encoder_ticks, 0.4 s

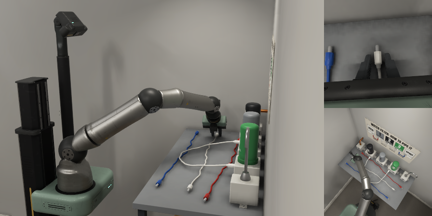R joints -7 53 53 72 -19 43 -43, 562 494 17, 4 59 -80, 100 -2 4, 26. Torso joints 330. Base. Camera 779 -1253 593, -27 93 -25, 96 27 0
1966,2652,2649,2872,1837,2533,1558,26,330,0,0,2048

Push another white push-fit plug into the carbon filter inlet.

1966,2652,2649,2872,1837,2533,1558,0,330,0,0,2048
